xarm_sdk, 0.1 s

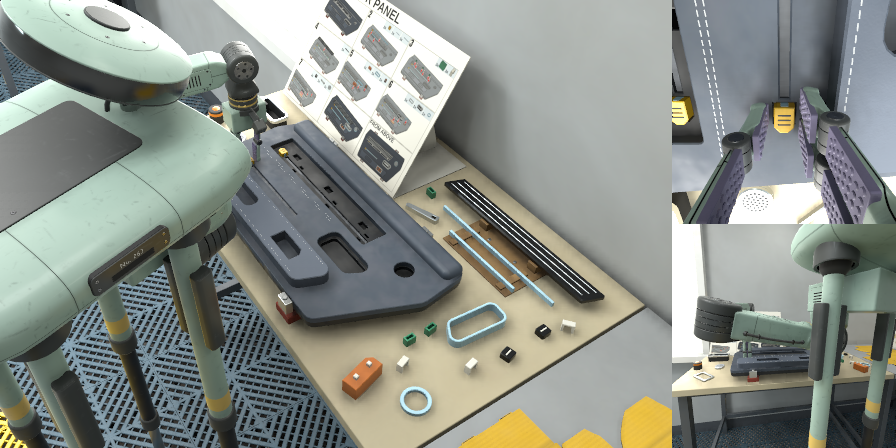R 567 208 892, 0 0 -100, -94 33 0, 24. Base. Camera -319 -746 1903, 57 45 -69, 62 -78 0
arm.set_servo_cartesian([566.6, 207.6, 892.2, 180.0, -0.3, -109.1])
arm.set_gripper_position(172)
base.move(0.0, 0.0, 0.0)

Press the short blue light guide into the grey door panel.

arm.set_servo_cartesian([566.7, 207.6, 908.9, 180.0, -0.3, -109.1])
base.move(0.0, 0.1, 0.0)
